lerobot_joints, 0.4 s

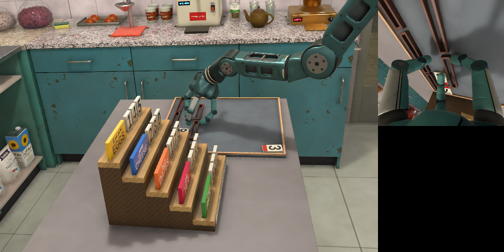R joints 10 23 65 -10 -35 -144, 633 -80 34, 34 17 -93, -80 57 -19, 46, tips 0 -32 152, 27 15 153, -27 15 153. Torso joints 804. Base. Camera 179 1066 644, 34 -82 -46, -93 -35 -6
{"j1.pos": 10.5, "j2.pos": 23.0, "j3.pos": 65.0, "j4.pos": -9.9, "j5.pos": -34.7, "j6.pos": -143.9, "grip.pos": 31, "thumb_x.pos": 0.0, "thumb_y.pos": -31.7, "thumb_z.pos": 152.4, "index_x.pos": 26.6, "index_y.pos": 15.4, "index_z.pos": 152.6, "middle_x.pos": -26.7, "middle_y.pos": 15.4, "middle_z.pos": 152.9, "t1.pos": 804.3, "forward.pos": 0.0, "left.pos": 0.0, "turn_left.pos": 0.0}

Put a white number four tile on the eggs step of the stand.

{"j1.pos": 9.0, "j2.pos": 28.7, "j3.pos": 55.3, "j4.pos": -13.3, "j5.pos": -30.9, "j6.pos": -139.8, "grip.pos": 29, "thumb_x.pos": 0.0, "thumb_y.pos": -31.8, "thumb_z.pos": 152.4, "index_x.pos": 23.4, "index_y.pos": 13.4, "index_z.pos": 152.3, "middle_x.pos": -26.6, "middle_y.pos": 15.2, "middle_z.pos": 152.8, "t1.pos": 804.3, "forward.pos": 0.0, "left.pos": 0.0, "turn_left.pos": 0.0}
